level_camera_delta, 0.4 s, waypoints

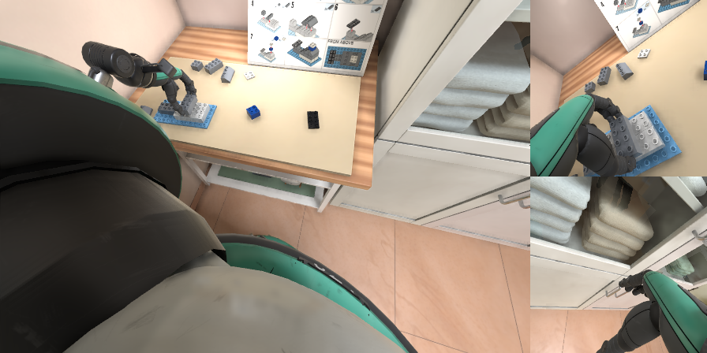R 563 350 119, 0 100 -1, 69 1 72, 96, tips 15 -12 123, 21 106 124, 4 106 125, -13 107 122, -28 104 102. L -268 399 455, 4 100 -1, -21 0 -98, 57, tips 15 -9 125, 24 -81 125, 6 -81 125, -10 -42 56, -22 -42 51. Base. Camera 466, -7 90 44, 100 8 0

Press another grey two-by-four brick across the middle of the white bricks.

R500500500t500500500 L500508501501499501486t504456488i498524495m499523493r500500500l501500500 B500500500
